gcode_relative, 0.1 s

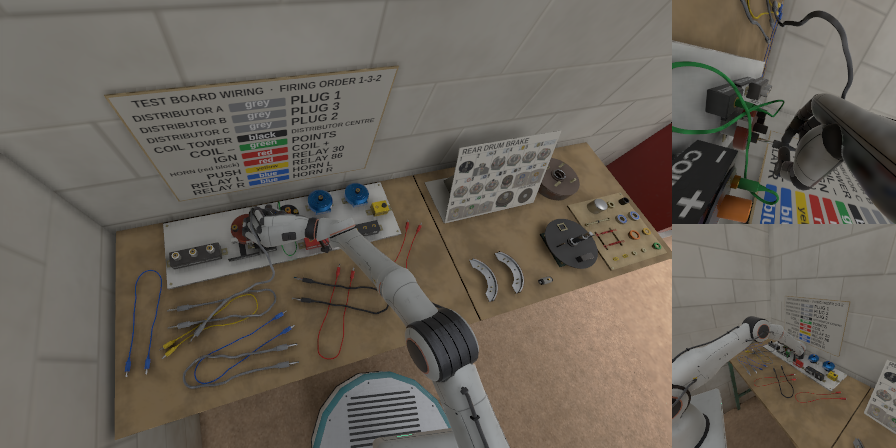R 811 487 138, 75 60 -27, -58 80 15, 0, tips 23 53 155, 26 80 156, 9 64 89, -14 61 80, -31 59 73. Base. Camera 360 365 989, 43 -14 -89, -9 -99 11

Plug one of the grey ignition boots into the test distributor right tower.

G91 G1 X0.4 Y1.0 Z2.5 A0.0 B0.0 C0.0 S0.4
